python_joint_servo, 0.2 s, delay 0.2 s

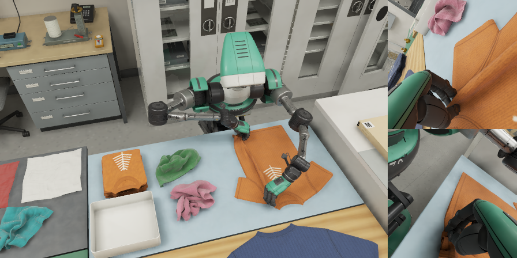R joints 134 55 -102 141 116 -47 -12, 318 -13 816, -9 2 -100, -5 100 2, 0, tips 14 50 120, 21 56 125, 3 57 124, -12 52 122, -28 54 109. L joints 109 14 -73 46 102 -67 -64, 739 11 817, 26 -2 -97, -5 100 -4, 0, tips 17 -43 122, 23 -58 125, 4 -58 124, -12 -54 122, -27 -56 109. Torso joints 76. Base. Camera 1444 -477 2077, -69 13 -71, 19 98 -1
right.servo_j([2.342, 0.954, -1.777, 2.461, 2.023, -0.827, -0.216])
right.gripper.move(0.000)
right.move_thumb(0.014, 0.050, 0.120)
right.move_index(0.021, 0.056, 0.125)
right.move_middle(0.003, 0.057, 0.124)
right.move_ring(-0.012, 0.052, 0.122)
right.move_little(-0.028, 0.054, 0.109)
left.servo_j([1.896, 0.240, -1.267, 0.811, 1.784, -1.173, -1.113])
left.gripper.move(0.000)
left.move_thumb(0.017, -0.043, 0.122)
left.move_index(0.023, -0.058, 0.125)
left.move_middle(0.004, -0.058, 0.124)
left.move_ring(-0.012, -0.054, 0.122)
left.move_little(-0.027, -0.056, 0.109)
torso.move(0.076)
base.move(0.000, 0.000, 0.000)

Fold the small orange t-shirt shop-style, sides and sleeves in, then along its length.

right.servo_j([2.360, 0.925, -1.739, 2.446, 2.058, -0.845, -0.190])
right.move_thumb(0.019, 0.074, 0.106)
right.move_index(0.020, 0.036, 0.116)
right.move_middle(0.004, 0.047, 0.120)
left.servo_j([1.913, 0.252, -1.259, 0.815, 1.782, -1.201, -1.108])
left.move_thumb(0.020, -0.073, 0.105)
left.move_index(0.020, -0.039, 0.117)
left.move_middle(0.005, -0.049, 0.120)
left.move_little(-0.028, -0.056, 0.109)
